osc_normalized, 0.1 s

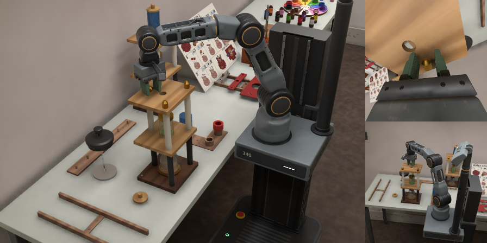R 378 -341 1199, 0 0 -100, 93 -38 0, 36. Base. Camera 1491 477 2006, -70 -44 -57, -51 86 -3

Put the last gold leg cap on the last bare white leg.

[0.000, 0.000, 0.000, 0.000, 0.000, 0.000, 1.00, 0.000, 0.000, 0.000]
